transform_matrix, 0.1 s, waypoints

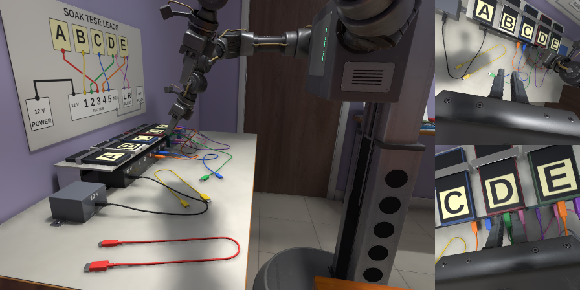R 644 -14 98, 50 0 -87, -1 -100 0, 17. L 501 236 304, 39 -28 -87, 0 -95 31, 14. Base. Camera 314 873 321, 15 -95 -29, -99 -16 2
right matrix: 0.866 -0.009 0.499 0.644 -0.008 -1.000 -0.004 -0.014 0.499 -0.001 -0.866 0.098; gripper: 0.017
left matrix: 0.919 -0.003 0.394 0.501 0.119 -0.951 -0.284 0.236 0.376 0.308 -0.874 0.304; gripper: 0.014
base: 0.000 0.000 0.000

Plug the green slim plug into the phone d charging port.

right matrix: 0.866 -0.003 0.500 0.641 -0.005 -1.000 0.003 -0.014 0.500 -0.005 -0.866 0.102
left matrix: 0.913 0.038 0.407 0.501 0.156 -0.952 -0.262 0.233 0.378 0.303 -0.875 0.300; gripper: 0.021
